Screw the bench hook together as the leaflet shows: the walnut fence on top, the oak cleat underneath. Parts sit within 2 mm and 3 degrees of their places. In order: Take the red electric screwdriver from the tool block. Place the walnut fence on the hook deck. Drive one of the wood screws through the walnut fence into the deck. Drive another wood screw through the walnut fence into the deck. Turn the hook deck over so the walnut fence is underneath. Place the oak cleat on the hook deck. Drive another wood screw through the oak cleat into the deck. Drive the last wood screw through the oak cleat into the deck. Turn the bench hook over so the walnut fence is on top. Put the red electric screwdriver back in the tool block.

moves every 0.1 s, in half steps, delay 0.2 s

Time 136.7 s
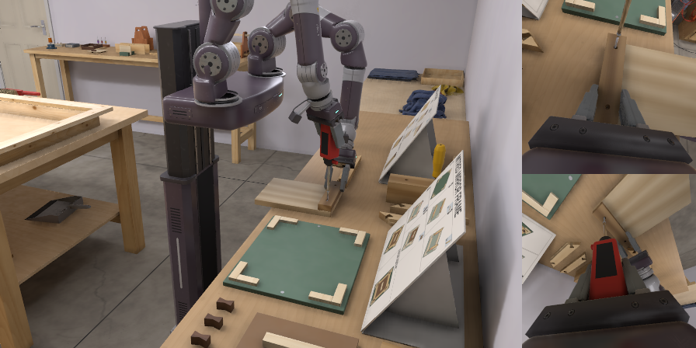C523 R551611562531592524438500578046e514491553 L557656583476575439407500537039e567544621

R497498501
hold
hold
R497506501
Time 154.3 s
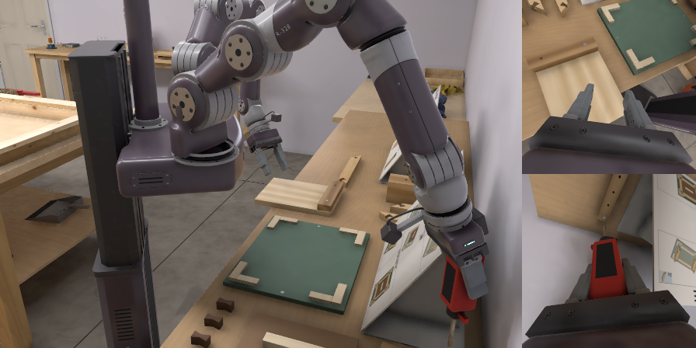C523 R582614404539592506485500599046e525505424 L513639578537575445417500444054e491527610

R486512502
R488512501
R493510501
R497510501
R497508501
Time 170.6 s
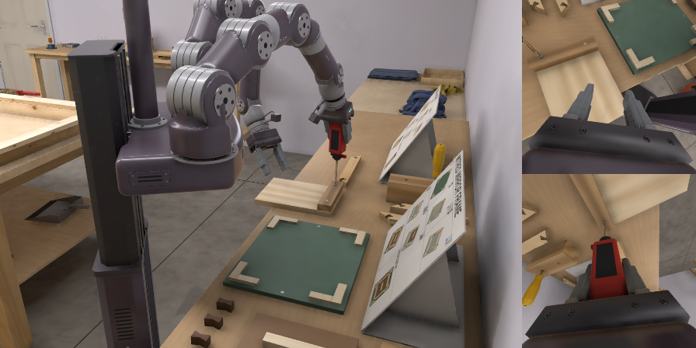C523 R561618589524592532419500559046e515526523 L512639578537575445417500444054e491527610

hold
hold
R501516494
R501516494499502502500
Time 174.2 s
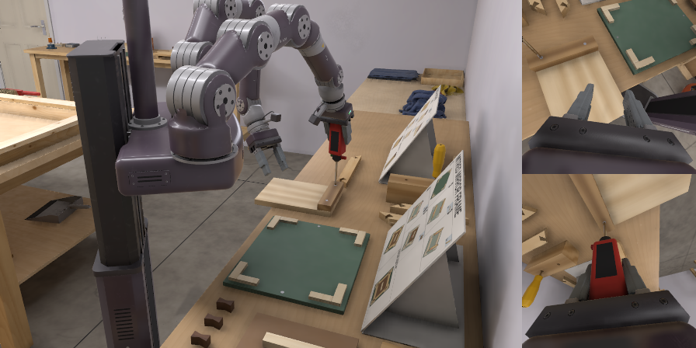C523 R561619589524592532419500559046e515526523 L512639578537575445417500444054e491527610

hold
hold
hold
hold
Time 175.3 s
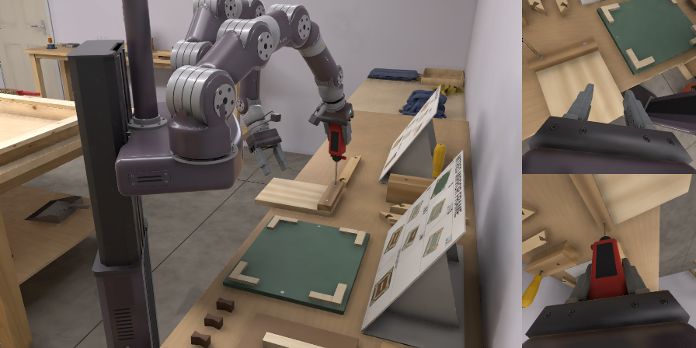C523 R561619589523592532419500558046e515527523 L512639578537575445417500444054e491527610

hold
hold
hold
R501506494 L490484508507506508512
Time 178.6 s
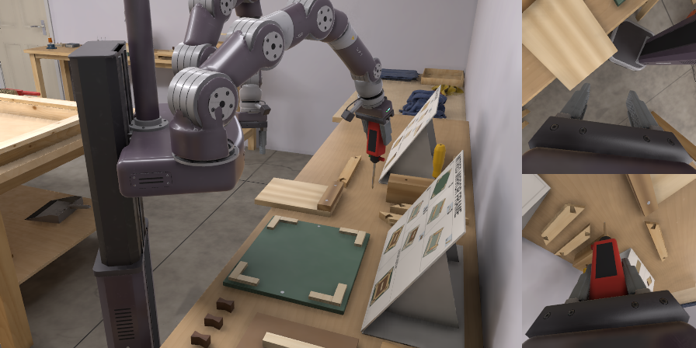C523 R586611567530592526434501575046e525521512 L489636602498598483405493470066e487510606

L470554570545518488500e458558487
Re500498504 L486538549538516484500e474546512
Re503500503 L506532536531514481500e481542513
L506520520518508489500e486528498
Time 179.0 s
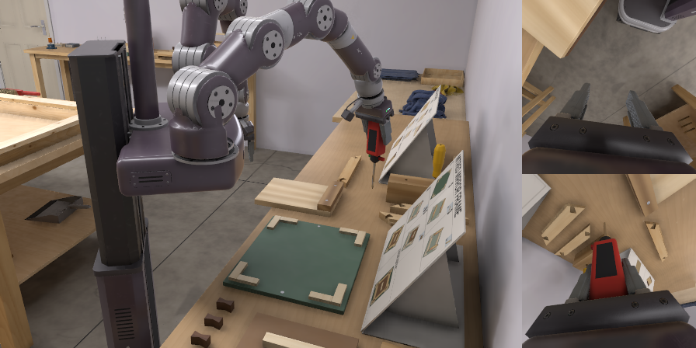C523 R585611567530592526434501575046e525521512 L482646616503599510402505481066e478519602

L501504507509504495500e493510497
hold
hold
hold
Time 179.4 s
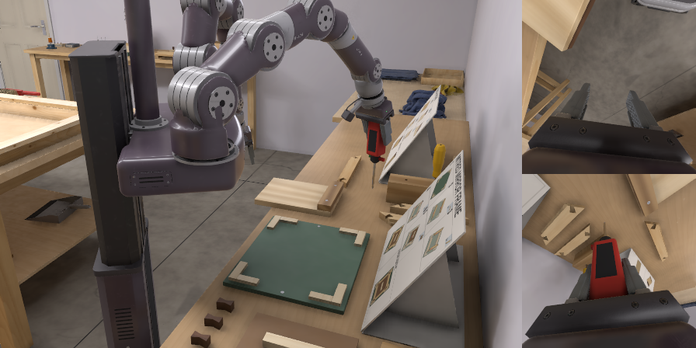C523 R586611567530592526434501575046e525521512 L484651620512597520402514488066e475525604

hold
hold
L498498499
L500498500
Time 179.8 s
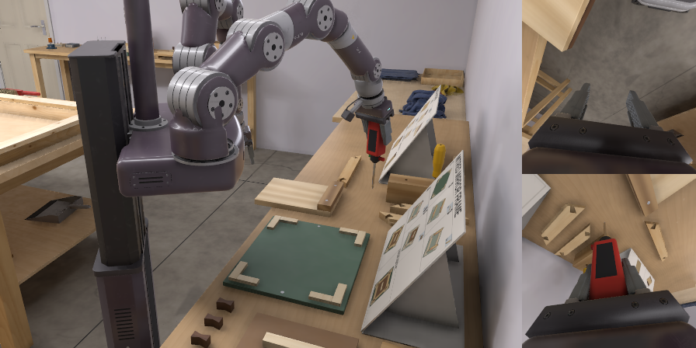C523 R586611567530592526434501575046e525521512 L484651620512597520402514487066e475525604

hold
hold
L501504494498504490500
L506508487497508479500
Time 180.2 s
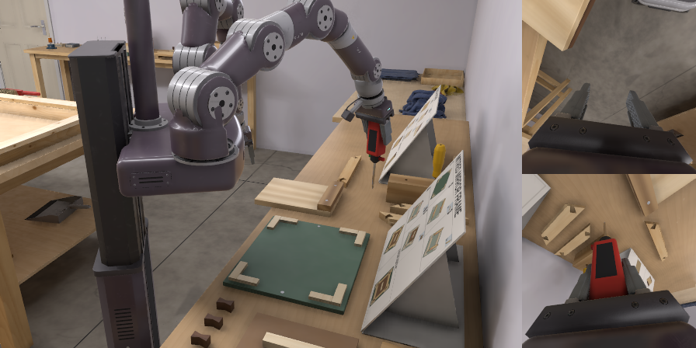C523 R586611567530592526434501575046e525521512 L484651620512597520402514487066e475525604

L514514480494514466500
L518518475491518456500
L518518471491520452500
L518516471491518452500
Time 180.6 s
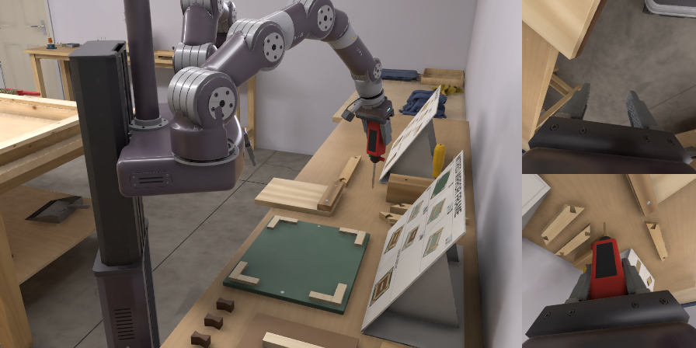C523 R586611567530592526434501575046e525521512 L486653618530594515405531494066e470528609

L519516469489520451500
L519514469489520451500
L516514470490520449500
L514514469489518451500
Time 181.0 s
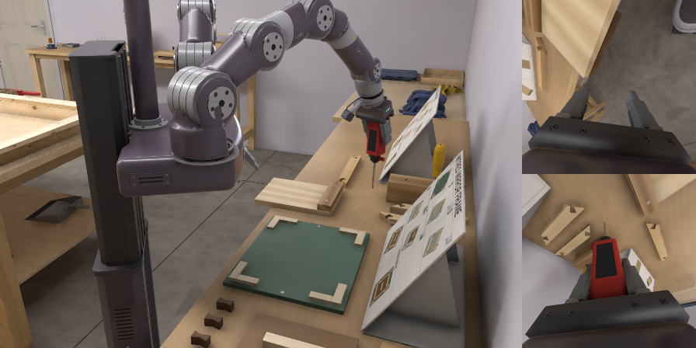C523 R586611567530592526434501575046e526521512 L491657611566575500425566503066e451545621

L515512467491520452500
L514510469491520452500
L512510468490520454500
L511510467490518454500
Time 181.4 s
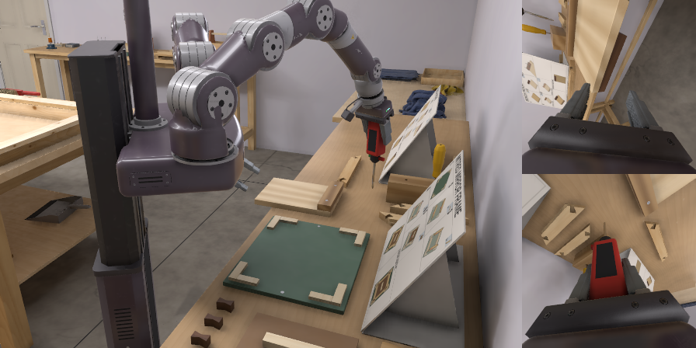C523 R586611567530592526434501575046e526521512 L495660606585551486450586506066e443560622

L510510469491518452500
L509510471490518454500
L507508475493516464500
L505504480495510473500
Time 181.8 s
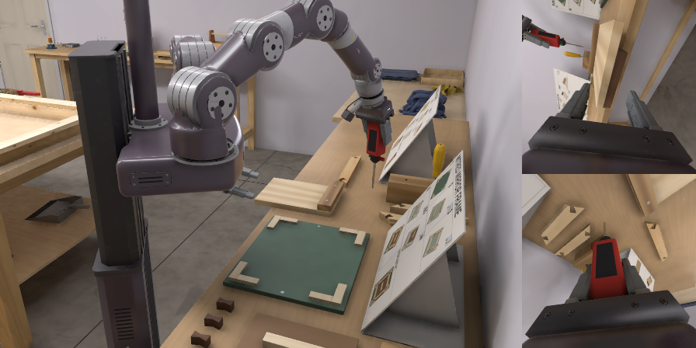C523 R586611567530592526434501575046e526521512 L497663600594517471483599503066e441581620

L501500487498504486500
hold
L499498497
L499498497500500500500
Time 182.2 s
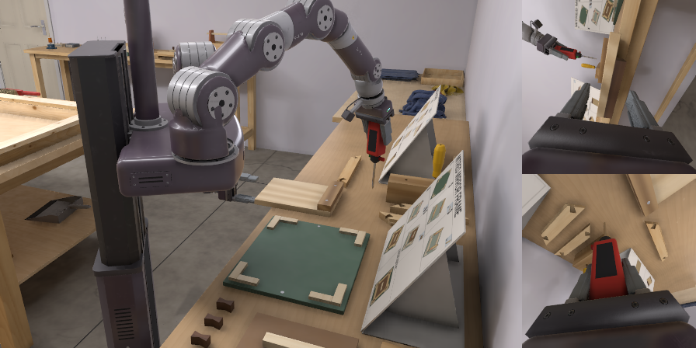C523 R586611567530592526434501575046e526521512 L498664597593500464500600500066e444595615

hold
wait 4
L510500493
L521502488501500498500
L533502482
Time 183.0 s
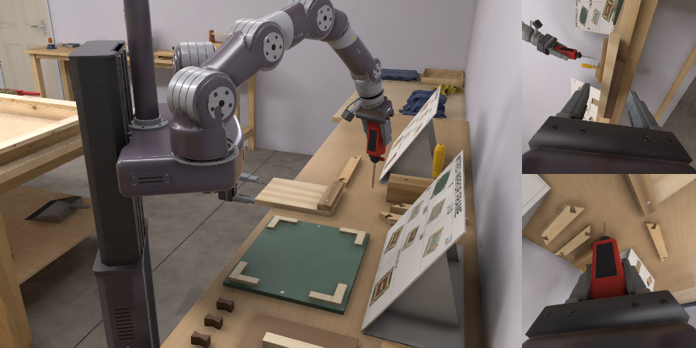C523 R586611567530592526434501575046e526521512 L499664597593500464500600500066e444595615

L538502480
L540500481
L534498485500500500500
L518498489
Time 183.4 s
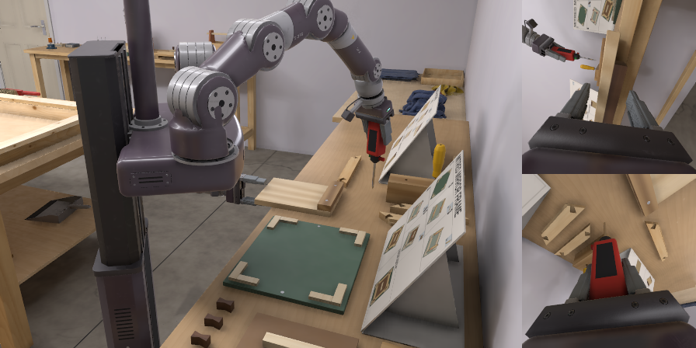C523 R586611567530592526434501575046e526521512 L507665593593500464500600500066e452596615

L505498494500500500460
L499498497500500500460
L501498498500500500460
L501498498500500500463
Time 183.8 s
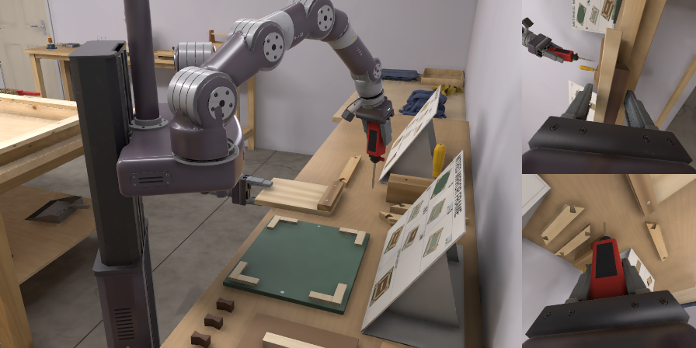C523 R586611567530592526434501575046e525521512 L509665592593500463500600500037e454596615

hold
hold
hold
hold
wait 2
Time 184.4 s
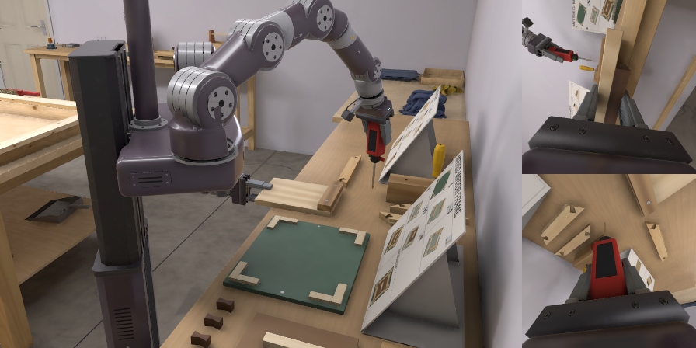C523 R586611567530592526434501575046e526521512 L509664592593500463500600500037e455596615

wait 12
L501488498504500506500
L503474497506500511500
L506458496509500519500
L509448495511500525500
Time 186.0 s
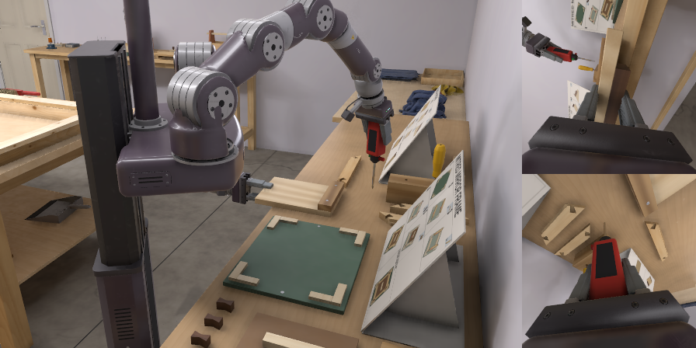C523 R586611567530592526434501575046e526521512 L510663592593503463497600501037e455594616

L509442495512500527500
L511438494512502527500
L519430493514502533500
L525420489517502541500
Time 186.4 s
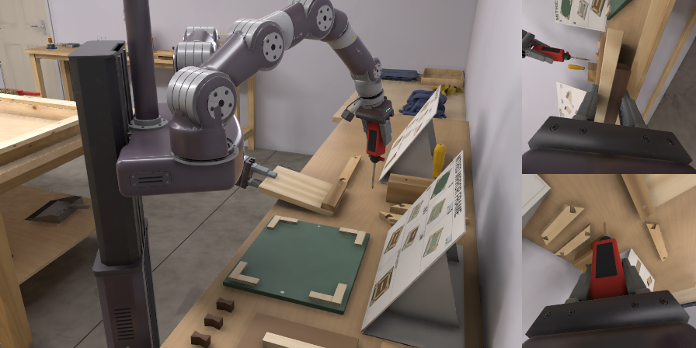C523 R586611567530592526434501575046e526521512 L512653591591524465477597508038e458574623

L532412484518502546500
L537408482519502549500
L533406482519504549500
L527404484522508548500
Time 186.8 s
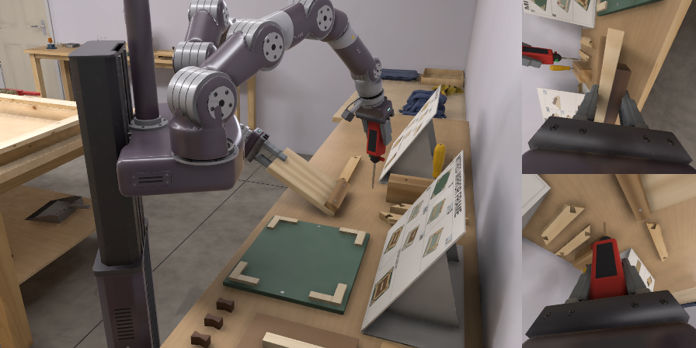C523 R586611567530592525434501575046e526521512 L518636589578556470448583520038e473541621

L517400486525514542500
L511398490527520537500
L510404493529528527500
L506422496527538517500
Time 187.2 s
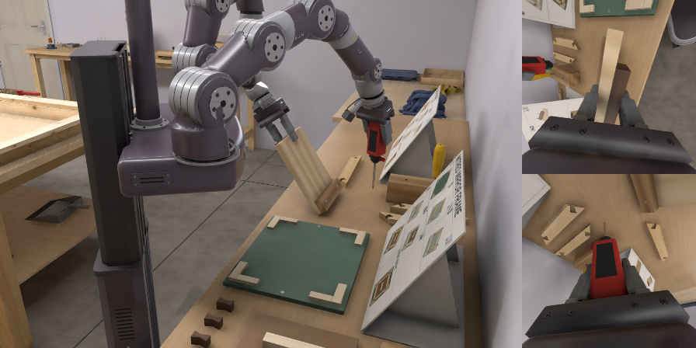C523 R586611567530592526434501575046e525521512 L522614587544588481422548541037e489495589

L503446499524544509500
L502464501523548502500
L502474501520552496500
L500478500517556492500
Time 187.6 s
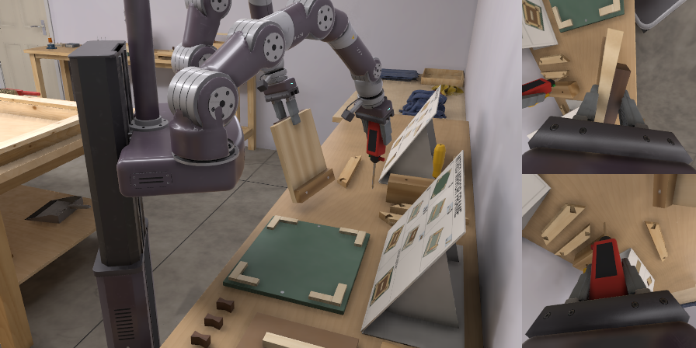C523 R586611567530592526434501575046e525521512 L523603586528595489436527572037e487483578

L501480498516554490500
L501482498518554490500
L499484497515554491500
L499486497515554491500
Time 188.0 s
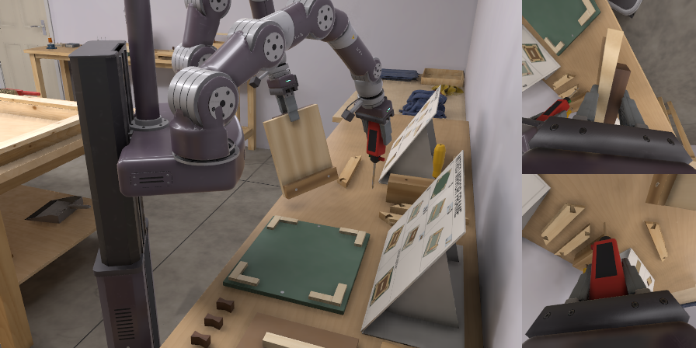C523 R586611567530592526434501575046e525520512 L523600587528595489472519594037e485481576

L499486497516552490500
L497488497518552490500
L497490497515554491500
L499490497515554491500
